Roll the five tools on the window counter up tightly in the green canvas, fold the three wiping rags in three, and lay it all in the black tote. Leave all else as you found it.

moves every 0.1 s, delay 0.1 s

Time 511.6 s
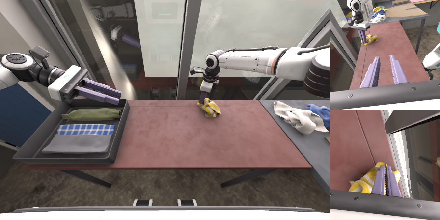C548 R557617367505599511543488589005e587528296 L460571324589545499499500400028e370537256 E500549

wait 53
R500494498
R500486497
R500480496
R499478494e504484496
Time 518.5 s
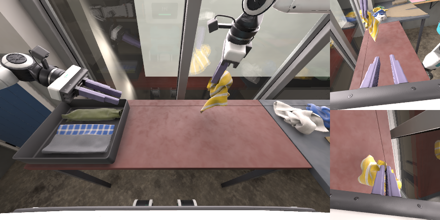C548 R555567349500597525532477592004e604501277 L460571324589545499499500400028e369537256 E500549

R494464483501496499500e502486488
R493465482501496498500e500486489
R492465482501496498500e498485489
R491466482501496499500
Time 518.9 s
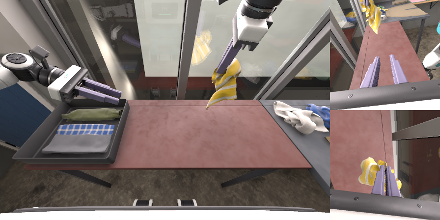C548 R552551341501596527525473593004e606495271 L460571324589545499499500400028e370537256 E500549

R489468483502495499500
R488471483502495498500
R488474484501496498500
R487477485501496499500e493488493
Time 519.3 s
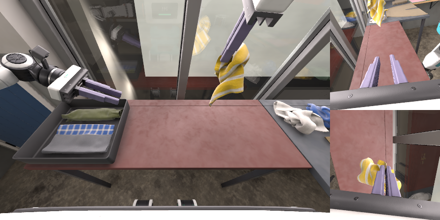C548 R547538334501595530518470594004e604489267 L460571324589545499499500400028e369537256 E500549

R486480486500496499500e491488494
R484482486499496499500e488489498
R481483487498497499500e486490501
R479484487498497499500e484489501
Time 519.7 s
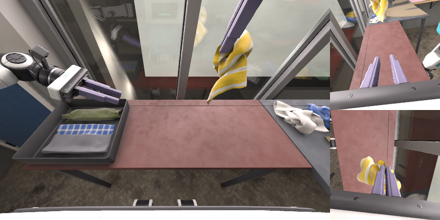C548 R541529327500595530512470595004e601484265 L460570324589545499499500400028e370537256 E500549

R478487488498497499500e483490501
R478488489498497500500
R480491491498497499500
R481493493498497499500
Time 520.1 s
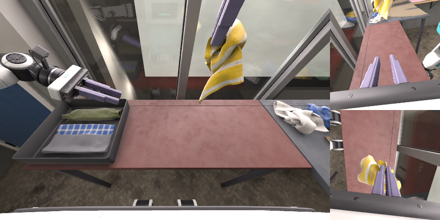C548 R531523322500596527507473596004e593480266 L460571324589545499499500400028e370537256 E500549

R483496495
R485498496499498500500
R487498497
R487499497500499500500
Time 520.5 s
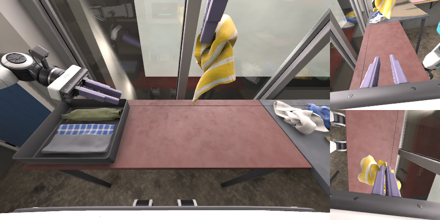C548 R524521320500597525504475597004e587478268 L460570324589545499499500400028e370537256 E500549

R487499497500499500500e490495499
R488499498
R490499498500499500500
R490499498
